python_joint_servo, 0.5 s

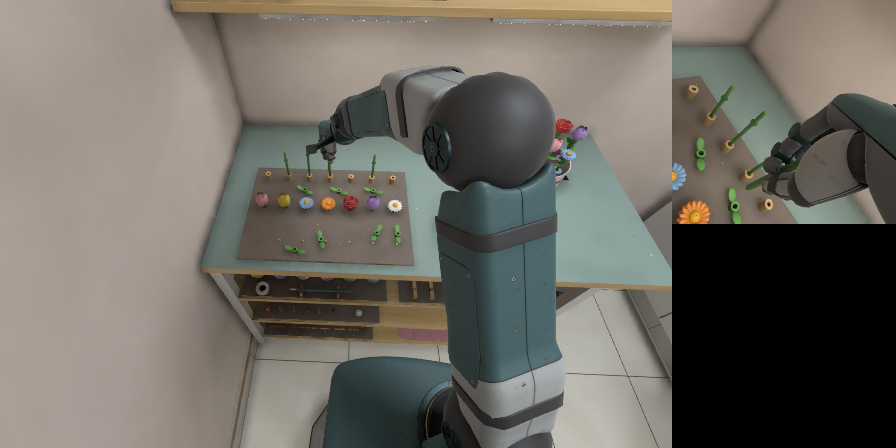R joints -26 31 99 11 0, 615 283 205, 3 2 -100, 90 43 4, 0, tips 15 40 125, 24 55 125, 6 55 125. Torso joints 629. Camera 11 183 790, 56 8 -82, 14 -99 0
arm.servo_j([-0.447, 0.533, 1.727, 0.199, 0.002])
arm.gripper.move(0.000)
arm.move_thumb(0.015, 0.040, 0.125)
arm.move_index(0.024, 0.055, 0.125)
arm.move_middle(0.006, 0.055, 0.125)
torso.move(0.629)

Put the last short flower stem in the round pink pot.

arm.servo_j([-0.267, 0.341, 1.983, 0.149, 0.002])
arm.move_thumb(0.014, 0.042, 0.124)
arm.move_index(0.023, 0.053, 0.125)
